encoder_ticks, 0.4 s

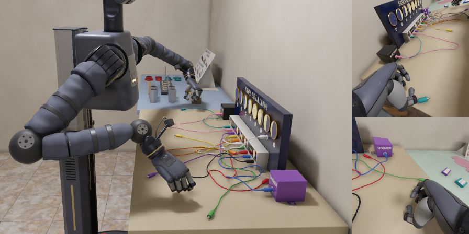R joints -43 43 13 143 10 -65 79, 335 -329 26, 22 26 -94, 77 -64 0, 10, tips 17 29 107, 18 65 107, 7 43 74, -10 40 66, -21 39 59. L joints 56 90 -89 56 151 -78 -87, 321 619 54, -22 -25 -94, -77 64 0, 9, tips 17 -30 106, 18 -65 108, 6 -43 74, -10 -40 66, -22 -39 60. Torso joints 698. Base. Camera 375 -1306 558, -6 95 -30, 100 8 2
1555,2533,2192,3678,2162,1307,2942,10,17,29,107,18,65,107,7,43,74,-10,40,66,-21,39,59,2685,3071,1036,2682,3764,1160,1063,9,17,-30,106,18,-65,108,6,-43,74,-10,-40,66,-22,-39,60,698,0,0,2048

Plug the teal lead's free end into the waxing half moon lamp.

1554,2532,2192,3678,2161,1307,2942,10,17,29,107,18,65,107,7,43,73,-10,40,66,-21,39,58,2646,2979,1031,2487,3771,1034,919,9,17,-29,106,18,-65,107,6,-43,73,-10,-40,66,-21,-39,59,698,0,0,2048
